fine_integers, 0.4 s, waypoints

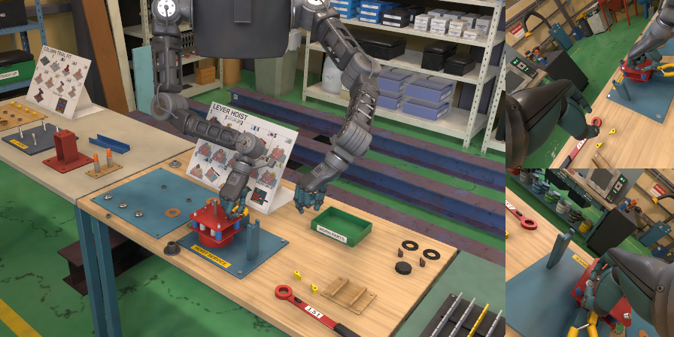R 505 -30 85, 0 1 -100, 81 -58 0, 5, tips 18 32 106, 19 61 108, 7 45 63, -10 42 56. L 667 165 214, -1 0 -100, -32 95 1, 17, tips 15 -25 125, 15 -70 125, 6 -43 74, -10 -40 66. Base. Camera 1833 -68 947, -88 6 -46, 6 100 2
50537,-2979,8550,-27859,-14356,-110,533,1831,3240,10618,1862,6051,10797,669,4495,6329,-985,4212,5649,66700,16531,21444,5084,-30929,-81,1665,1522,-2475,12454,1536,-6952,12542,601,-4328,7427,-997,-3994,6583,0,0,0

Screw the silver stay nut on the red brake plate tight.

50654,-3058,8464,-24588,-19519,-53,1164,1831,2704,10624,1834,6568,10807,669,4395,6429,-980,4133,5700,66729,16500,21464,5085,-30933,-72,1667,1513,-2503,12452,1508,-6886,12537,589,-4354,7391,-997,-3996,6568,-4,2,-4
